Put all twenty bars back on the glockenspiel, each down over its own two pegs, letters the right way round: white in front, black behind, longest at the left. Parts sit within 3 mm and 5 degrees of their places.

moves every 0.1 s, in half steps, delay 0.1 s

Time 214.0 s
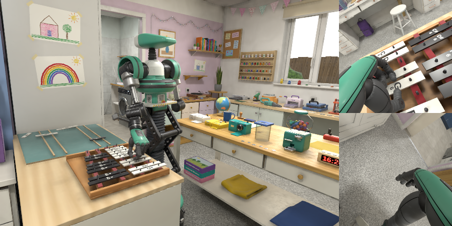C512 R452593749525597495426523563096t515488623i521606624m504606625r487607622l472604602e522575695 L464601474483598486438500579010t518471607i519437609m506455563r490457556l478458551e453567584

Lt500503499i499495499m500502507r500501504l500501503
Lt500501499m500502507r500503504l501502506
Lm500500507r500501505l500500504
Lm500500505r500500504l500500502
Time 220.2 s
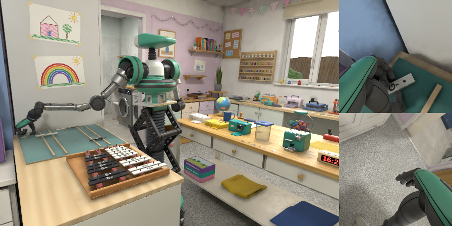C512 R452593749525597495426523563096t515488623i521606624m504606625r487607622l472604602e522575695 L283611570497598521599500515016t517475607i517431608m506457575r490460566l479461559e385557593

hold
Lt501497500i501503500
Lt501495500i501505500
Li501505500
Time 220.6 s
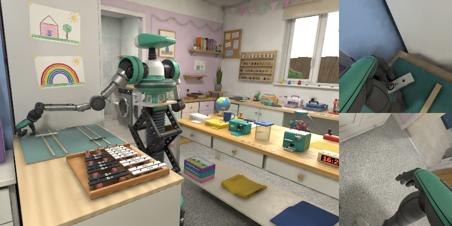C512 R452593749525597495426523563096t515488623i521606624m504606625r487607622l472604602e522575695 L283611570497598521599500515012t517472607i518434608m506457575r490460566l479461559e385557593

Li500505500
Lt500498500i500505500
Li501506500
Lt500501499i501502499
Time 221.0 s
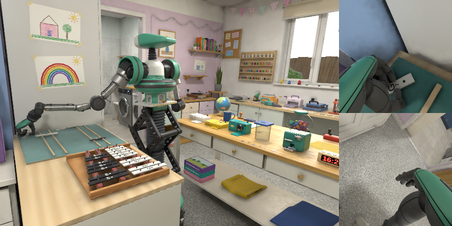C512 R452593749525597495426523563096t515488623i521606624m504606625r487607622l472604602e522575695 L283611570497598521599500515007t518470607i518438609m506457575r490460566l479461559e385557593

Lt500498498i501504497m500500498r500500498l500499499
Lt500497498m500500497r500500497l501499498
Lt500494498i500505498m500500497r500500497l501500497
Li501506498m500500497r500500497l500500498
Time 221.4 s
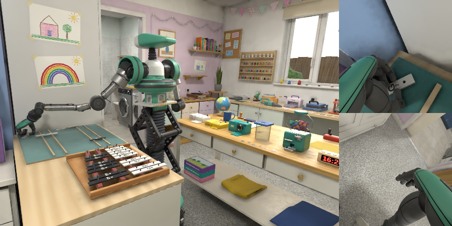C512 R452593749525597495426523563096t515488623i521606624m504606625r487607622l472604602e522575695 L283611570497598521599500515007t518470607i518438608m506457572r490460564l479460557e385557593

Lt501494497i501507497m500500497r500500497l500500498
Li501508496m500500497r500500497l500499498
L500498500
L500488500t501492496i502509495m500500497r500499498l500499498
